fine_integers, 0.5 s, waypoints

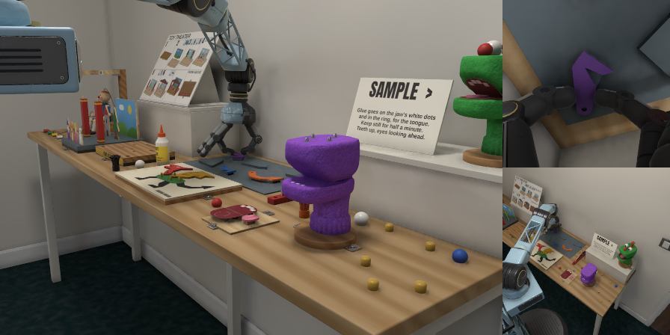R 640 704 14, -4 1 -100, -100 8 4, 20, tips 0 -24 158, 30 120 160, 0 19 160, -30 121 161. Camera 186 -746 313, 32 92 -22, 94 -33 -1
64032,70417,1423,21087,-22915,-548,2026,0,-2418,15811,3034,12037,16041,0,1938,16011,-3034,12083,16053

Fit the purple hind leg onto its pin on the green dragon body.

61086,67510,5065,20342,-23548,-665,526,0,-2208,15719,3034,11612,16391,0,1661,15920,-3034,12031,16109
